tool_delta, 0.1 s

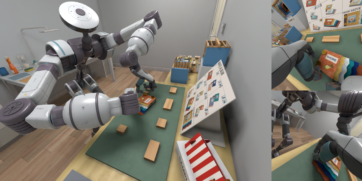R -63 470 604, 1 91 42, 4 -42 91, 4, tips 22 46 154, 29 71 155, 6 71 155. L 33 449 682, -12 99 -5, -95 -13 -29, 21, tips 24 -29 133, 25 -87 135, 9 -55 92. Camera 506, -4 53 85, 100 7 0

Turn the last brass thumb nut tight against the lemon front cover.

R501500500500500500501t500500500i500499500m500500500 L500503502506504454501t500500500i500500500m500500500
